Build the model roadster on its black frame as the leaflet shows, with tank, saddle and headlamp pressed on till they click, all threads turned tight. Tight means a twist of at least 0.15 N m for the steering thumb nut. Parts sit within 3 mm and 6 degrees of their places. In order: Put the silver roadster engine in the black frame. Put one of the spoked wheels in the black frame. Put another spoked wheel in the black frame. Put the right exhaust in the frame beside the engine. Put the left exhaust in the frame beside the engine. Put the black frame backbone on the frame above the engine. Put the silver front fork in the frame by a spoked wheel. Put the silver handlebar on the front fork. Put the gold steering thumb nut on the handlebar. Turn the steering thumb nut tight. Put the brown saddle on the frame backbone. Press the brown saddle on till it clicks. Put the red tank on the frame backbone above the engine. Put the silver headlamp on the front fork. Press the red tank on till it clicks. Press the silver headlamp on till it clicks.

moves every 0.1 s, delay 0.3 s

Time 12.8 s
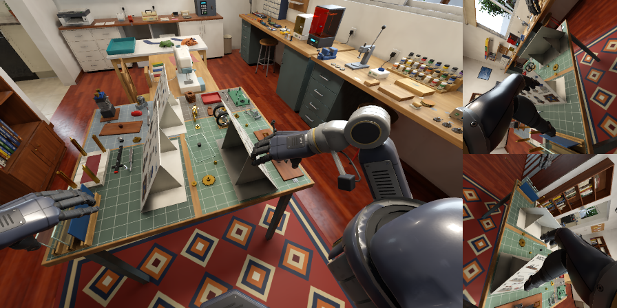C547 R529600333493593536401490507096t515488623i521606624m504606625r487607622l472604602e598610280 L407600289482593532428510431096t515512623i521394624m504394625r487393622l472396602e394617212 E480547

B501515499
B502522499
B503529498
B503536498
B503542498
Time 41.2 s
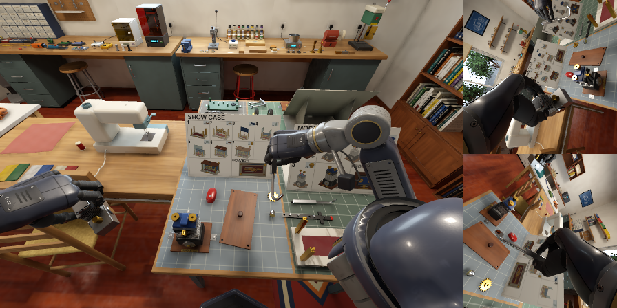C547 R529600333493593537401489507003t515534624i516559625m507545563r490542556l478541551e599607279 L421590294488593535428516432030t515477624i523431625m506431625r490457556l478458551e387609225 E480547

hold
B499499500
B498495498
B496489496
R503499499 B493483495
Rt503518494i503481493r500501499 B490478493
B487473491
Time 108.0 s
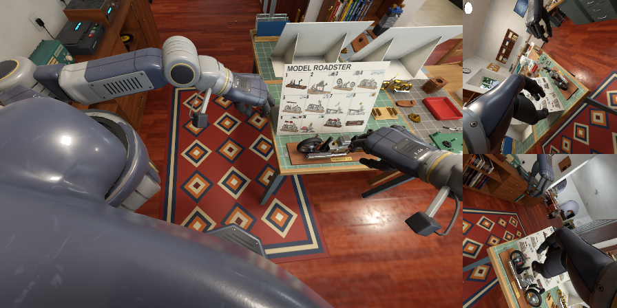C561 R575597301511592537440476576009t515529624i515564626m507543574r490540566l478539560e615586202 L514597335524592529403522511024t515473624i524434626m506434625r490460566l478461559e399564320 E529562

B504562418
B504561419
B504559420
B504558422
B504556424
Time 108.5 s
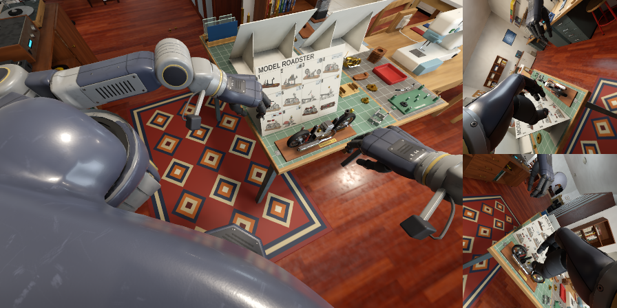C561 R573596301512592538440476576009t515529624i515564626m507543574r490540566l478539560e621586205 L512596334525592529403523511024t515473624i524434626m506434625r490460566l478461559e398565313 E529562

B505556427
B504552431
B503548435
B502544440
B501541445
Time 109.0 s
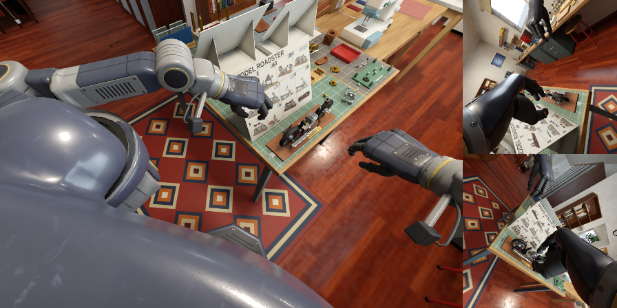C562 R574597297512592537440477576009t515529624i515564626m507543574r490540566l478539560e616587194 L513597331525592529403523511024t515473624i524434626m506434625r490460566l478461559e399563312 E529562

B501537450
B502533455
B501529461
B501525467
B500520474
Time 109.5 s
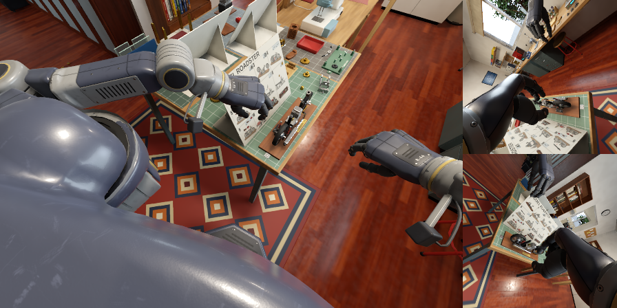C562 R574597297512592537440477576009t515529624i515564626m507543574r490540566l478539560e616587195 L513597331525592529403523511024t515473624i524434626m506434625r490460566l478461559e399563314 E529562

B500514481
B500509487
B500505494
B500503498
B500504500
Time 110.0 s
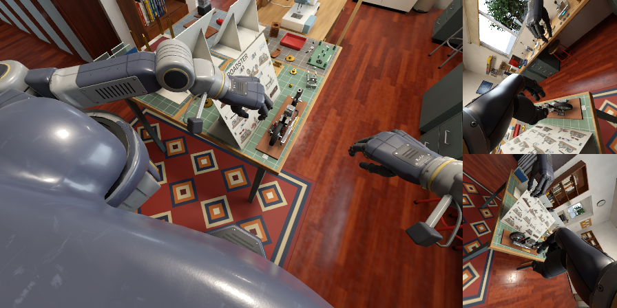C562 R574597297512592537440477576009t515529624i515564626m507543574r490540566l478539560e616587195 L513597331525592529403523511024t515473624i524434626m506434625r490460566l478461559e399563313 E529562

B500508500
B500512501
B500516500
B500520500
B500524500
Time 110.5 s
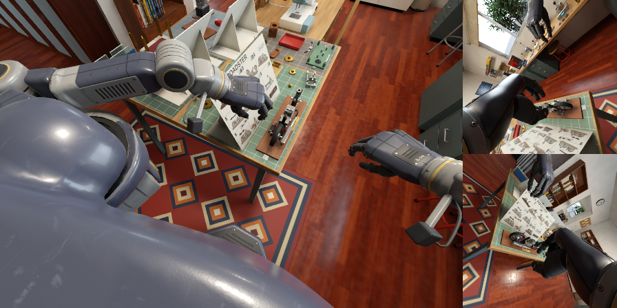C562 R574597298511592538440476576009t515529624i515564626m507543574r490540566l478539560e614587196 L513597331525592529403523511024t515473624i524434626m506434625r490460566l478461559e397563314 E529562

B500528501
B500531500
B500534500
B500538500
B500541500
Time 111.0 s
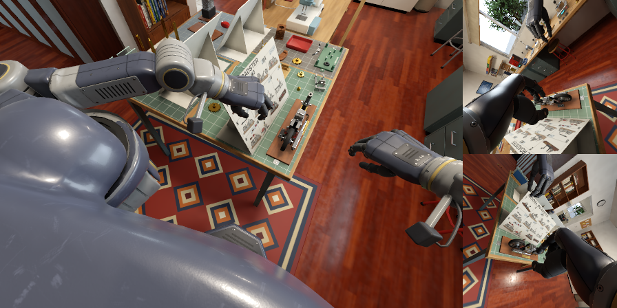C562 R574597297511592537440476576009t515529624i515564626m507543574r490540566l478539560e616587195 L513597331525592529403523511024t515473624i524434626m506434625r490460566l478461559e399563313 E529562

B500544500
B500547501
B500550501
B500553500
B500556500
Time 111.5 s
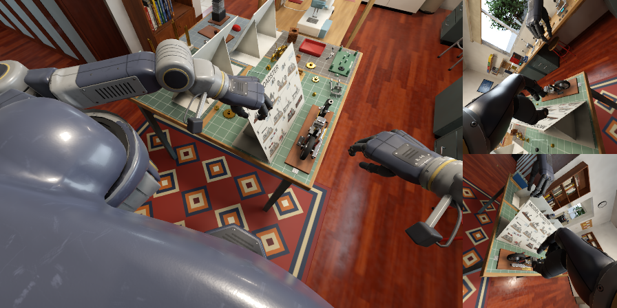C562 R574597297511592537440476576009t515529624i515564626m507543574r490540566l478539560e615587195 L513597331525592529403523511024t515473624i524434626m506434625r490460566l478461559e398563314 E529562

B500558501
B500559501
B500561500
B500564500
B500566501
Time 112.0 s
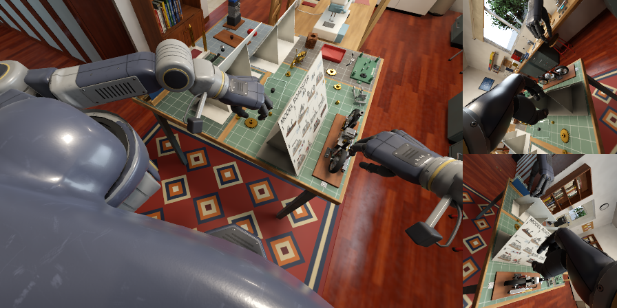C562 R574597297511592537440476576009t515529624i515564626m507543574r490540566l478539560e615587195 L513597331525592529403523511024t515473624i524434626m506434625r490460566l478461559e398563314 E529562

B500567501
B500568500
B500569500
B500569501
B500570501
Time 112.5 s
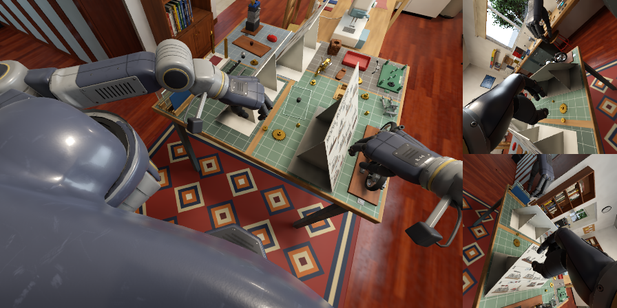C562 R574597297511592537440476576009t515529624i515564626m507543574r490540566l478539560e615587195 L513597331525592529403523511024t515473624i524434626m506434625r490460566l478461559e398563314 E529562

B500570500
B500570500
B500570501
B500571501
B500570500
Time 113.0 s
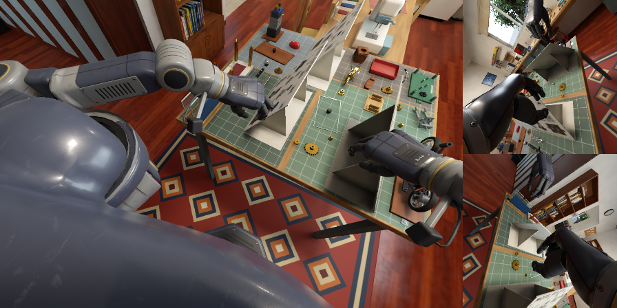C562 R574597297512592537440477576009t515529624i515564626m507543574r490540566l478539560e615587195 L513597331525592529403523511024t515473624i524434626m506434625r490460566l478461559e398563313 E529562

B500569500
B500568501
B500566501
B500565500
B500564500
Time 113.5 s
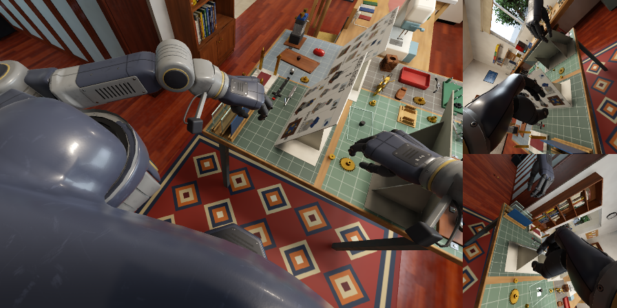C562 R574597297512592537440477576009t515529624i515564626m507543574r490540566l478539560e615587195 L513597331525592529403523511024t515473624i524434626m506434625r490460566l478461559e398563313 E529562

B500562500
B500559501
B500557501
B500555500
B500553500
